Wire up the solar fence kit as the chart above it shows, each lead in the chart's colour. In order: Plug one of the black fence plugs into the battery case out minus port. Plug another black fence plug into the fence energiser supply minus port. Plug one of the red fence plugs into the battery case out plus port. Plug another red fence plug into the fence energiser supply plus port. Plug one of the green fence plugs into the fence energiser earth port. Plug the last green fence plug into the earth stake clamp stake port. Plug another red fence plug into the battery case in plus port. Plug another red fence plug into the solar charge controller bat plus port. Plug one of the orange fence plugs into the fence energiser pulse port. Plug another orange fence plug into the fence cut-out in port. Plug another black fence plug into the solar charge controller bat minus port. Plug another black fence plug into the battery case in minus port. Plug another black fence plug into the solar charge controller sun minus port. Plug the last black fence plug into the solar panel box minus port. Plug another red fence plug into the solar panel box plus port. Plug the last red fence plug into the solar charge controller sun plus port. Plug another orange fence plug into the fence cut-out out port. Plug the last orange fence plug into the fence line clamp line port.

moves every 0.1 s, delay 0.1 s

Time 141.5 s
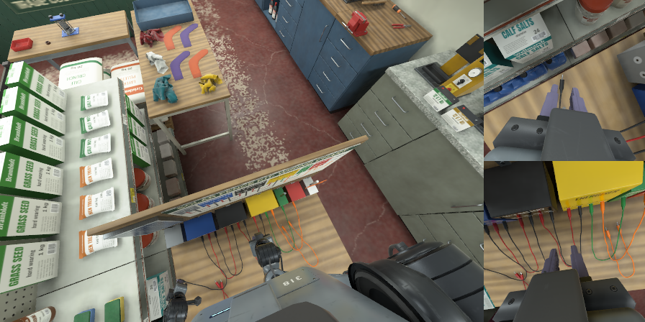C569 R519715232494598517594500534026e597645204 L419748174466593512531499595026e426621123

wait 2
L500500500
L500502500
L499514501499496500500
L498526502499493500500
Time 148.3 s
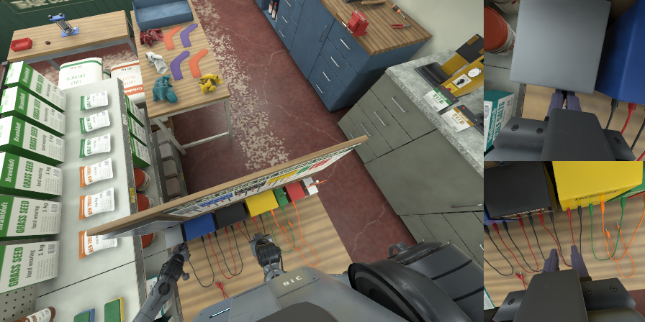C569 R519715232494598517594500534026e597645204 L420753218488593534594500533011e411631145

hold
L503501495499500499500
hold
hold
L501500497499501500515
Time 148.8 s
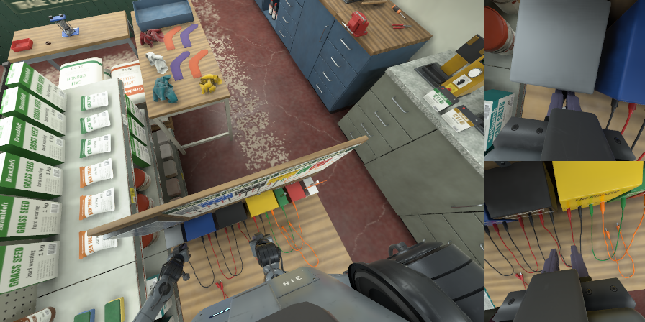C569 R519715232494598517594500534026e597645204 L420753218488593534594500533011e411631145

L500500499500501501500
L500500500
hold
hold
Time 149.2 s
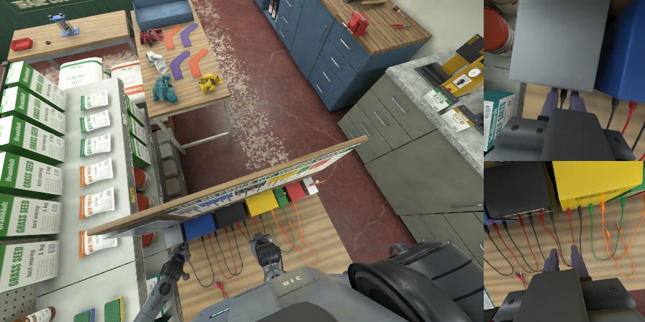C569 R519715232494598517594500534026e597645204 L420753218487593534595501532026e411631145

L499499499
L501492496
L504484492e490488492
L514479483
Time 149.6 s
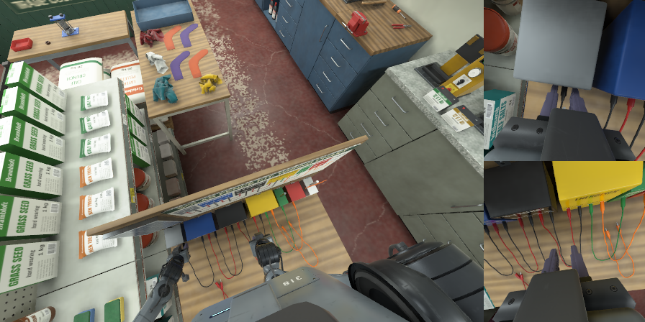C569 R519715232494598517594500534026e597645204 L420750217487593534595501532026e409629143

L525479474
L534484468
L538490467500501499500
L540496466
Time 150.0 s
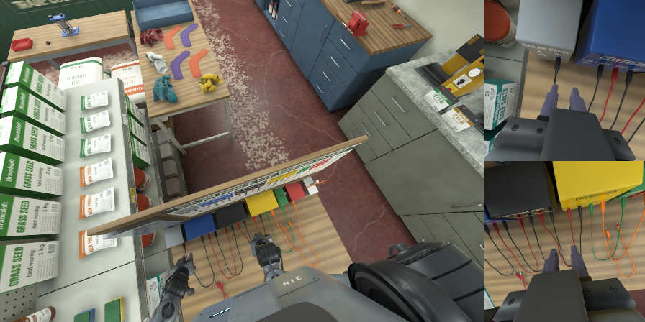C569 R519715232494598517594500534026e597645204 L436742202488593534595500532026e410623135

L540499466
L540502465
L539504465500501500500
L540506466
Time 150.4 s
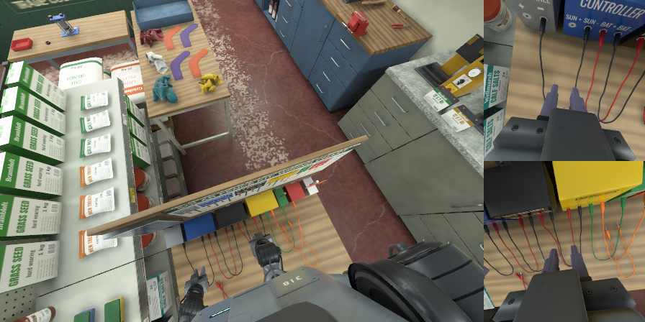C569 R519715232494598517594500534026e597645204 L452743188489593534595500531026e420623128

L539508467500501500500e527506492
L538509468e526506494
L533509470
L525507478
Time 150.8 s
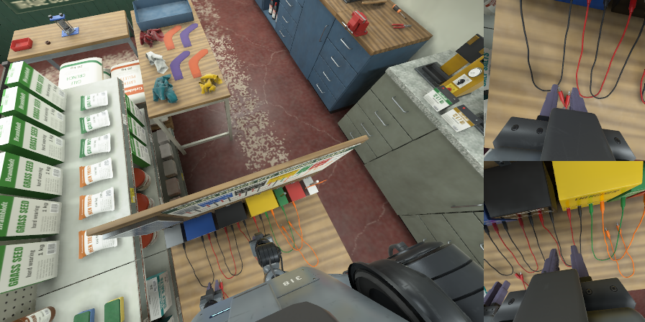C569 R519715232494598517594500534026e597645204 L468746174489593534595500530026e432625125

L516505486
L508503492500501500500
L505502496
L502501498
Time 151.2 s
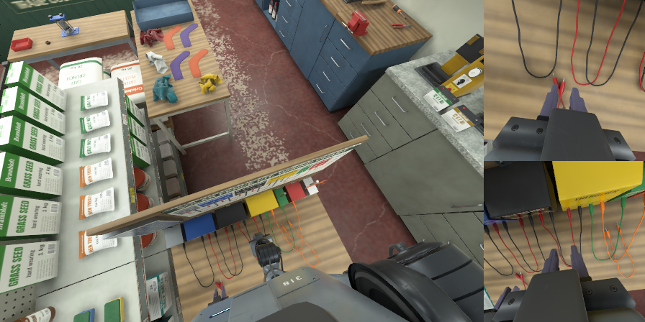C569 R519715232494598517594500534026e597645204 L473748170489593535596500529026e437626124

hold
hold
L497508509500500500490
L495516518500501500500
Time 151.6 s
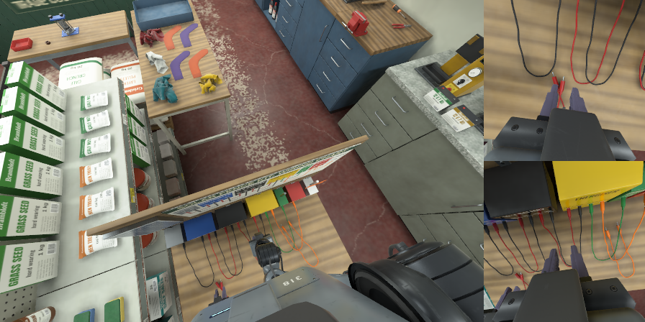C569 R519715231494598517594500534026e597645205 L473749171489593535596500529026e437627125

L495521521
L496524516499501499500
L498524509
L499522503500501500500
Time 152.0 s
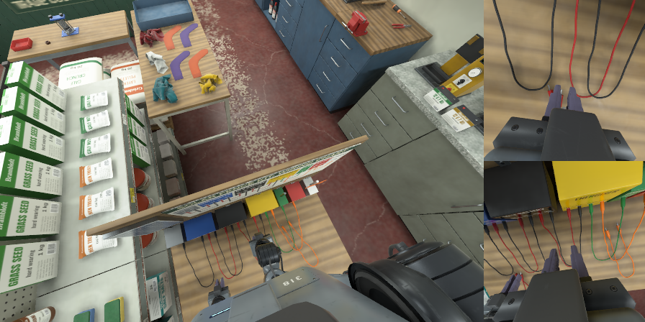C569 R519715232494598517594500534026e597645204 L471759178490593534596500528016e440633131

L500518499
L500512499500500500508
L501506494
L504502489
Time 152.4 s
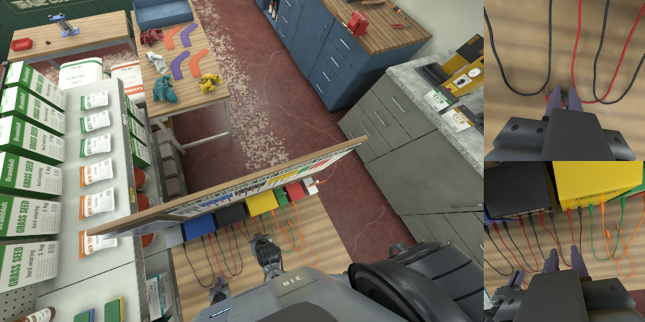C569 R519715232494598517594500534026e597645204 L471765177490593535596500527018e443636134

L504500485
L504500484
L504500486
L504500489
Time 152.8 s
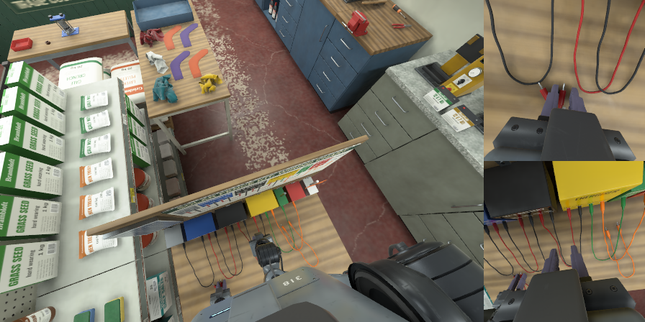C569 R519715232494598517594500534026e597645204 L473765171490593535596500527024e445635133

L502500492
L501500496
L500500498
hold
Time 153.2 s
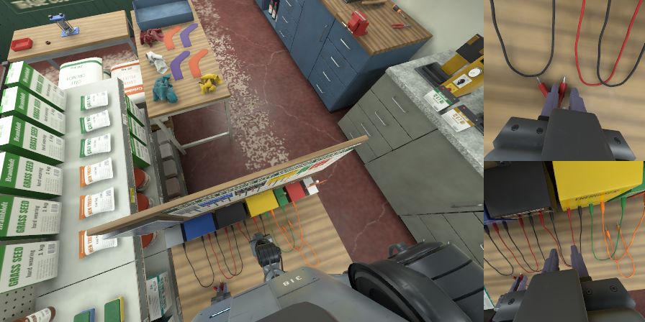C569 R519715232494598517594500534026e597645204 L474765169490593535596500527024e446635132

hold
hold
hold
hold
L498501501500501500500
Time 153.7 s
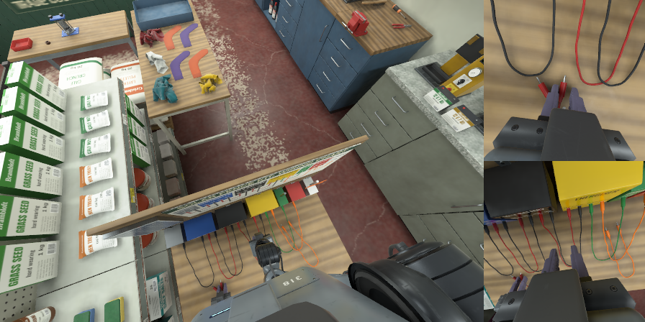C569 R519715232494598517594500534026e597645204 L474765168490593535596500527024e446635132

L497501502500502500476
L497501502500502500500
hold
hold
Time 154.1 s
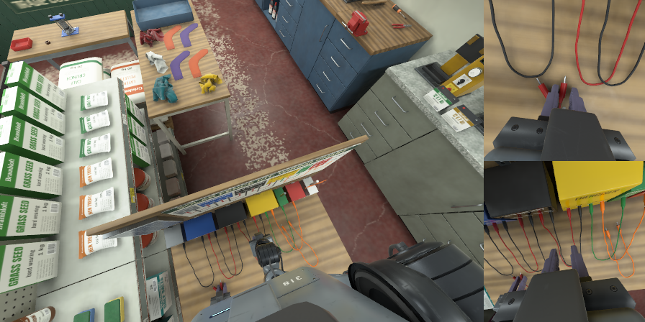C569 R519715232494598517594500534026e597645204 L473765169491593534597500525013e445635132

hold
hold
L500498501
L500485502e488493494
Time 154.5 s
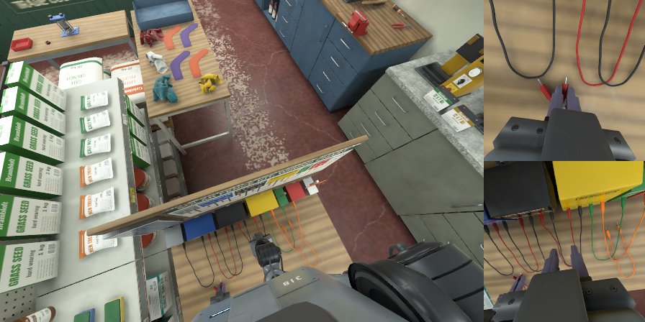C569 R519715232494598517594500534026e597645204 L473765169491593535597500525011e444634132

L497470502
L488461506500498500500
L479457512500497500500
L472458517500497500500
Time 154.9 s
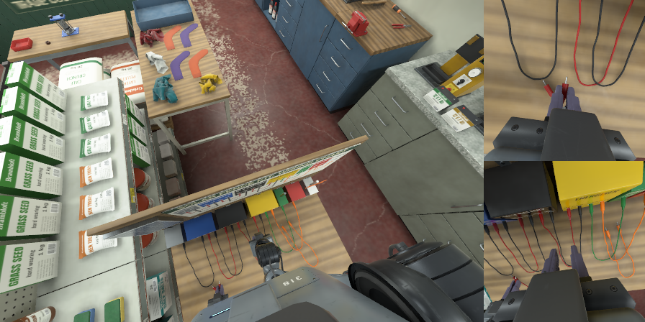C569 R519715232494598517594500534026e597645204 L469751171491594534596500527011e432626125

L468462519501496501500
L463470522501496501500
L458480525500497500500e463486507
L455497526
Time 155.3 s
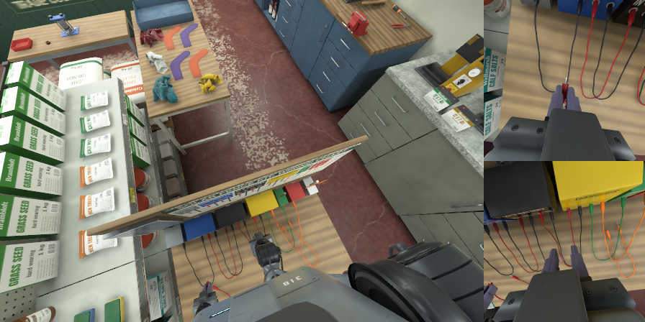C569 R519715232494598517594500534026e597645204 L454736180489593534595500532011e417617125

L454512525500499500500
L456519524
L456521524
L456522524
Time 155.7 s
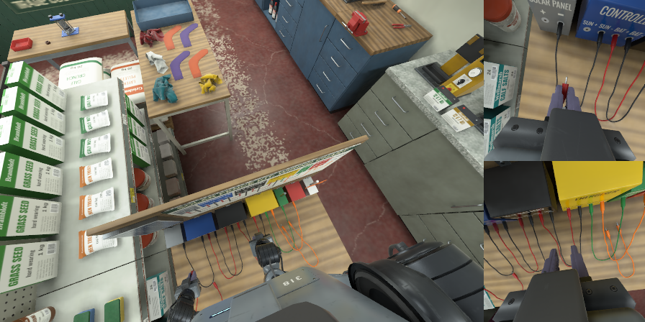C569 R519715232494598517594500534026e597645204 L434741191488593534594500533011e408618132

L458522525
L466518526
L474514527
L483510524
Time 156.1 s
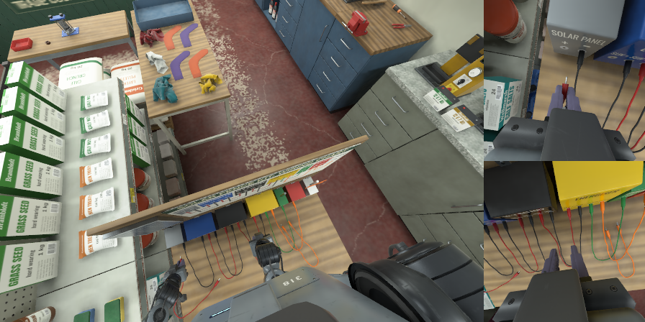C569 R519715232494598517594500534026e597645204 L417750202488593533594500533011e405624140

L490506519
L495503512
L497502506
L499501503
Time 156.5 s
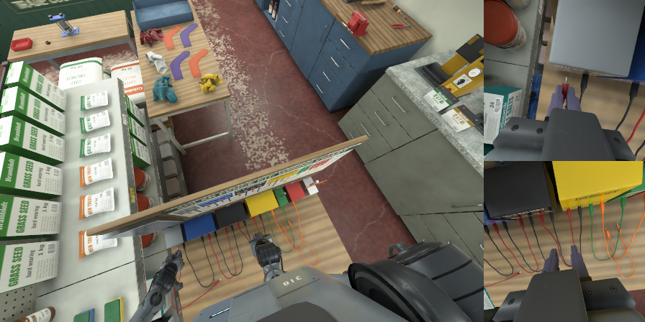C569 R519715232494598517594500534026e597645204 L413753210488594533594500533011e406626143

L500500502
hold
hold
L499500501502500501500
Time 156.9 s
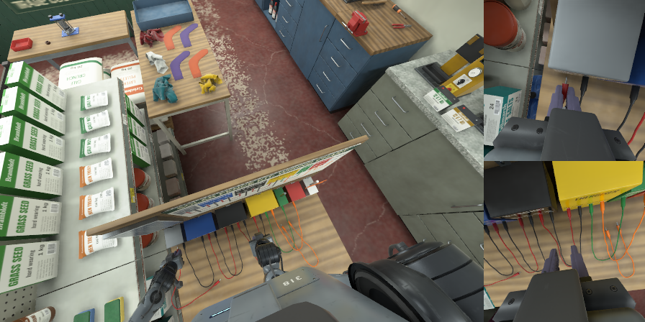C569 R519715232494598517594500534026e597645204 L413753210488594533594500533011e406626144

L498500502504500501500
L499501501504500501500
L499501502503500501500
L499500502e498500503
